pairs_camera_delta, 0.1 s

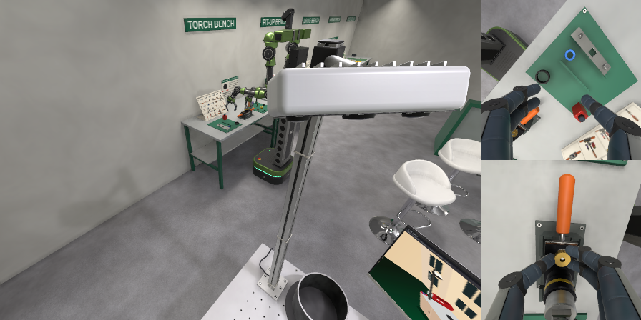R 106 -670 2586, 3 82 57, 87 26 -43, 14, tips 0 -16 145, 12 15 146, -12 16 146. L -103 -573 2283, -1 80 59, -100 0 -2, 62, tips 0 40 146, 12 -39 147, -12 -39 147. Base. Camera 1866, 1 -81 -59

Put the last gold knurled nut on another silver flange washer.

R: position x=+0 y=+0 z=+0 rotation rx=+0.6 ry=+3.2 rz=+2.9 grip=-14 thumb thumb_x=+0 thumb_y=+14 thumb_z=-6 index index_x=+0 index_y=-13 index_z=-5 middle middle_x=+0 middle_y=-11 middle_z=-4 | L: position x=+0 y=+0 z=+0 rotation rx=-0.1 ry=+0.0 rz=+0.0 grip=+1 thumb thumb_x=+0 thumb_y=+0 thumb_z=+0 index index_x=+0 index_y=+0 index_z=+0 middle middle_x=+0 middle_y=+0 middle_z=+0 | base forward=+0 left=+0 turn_left=+0.0
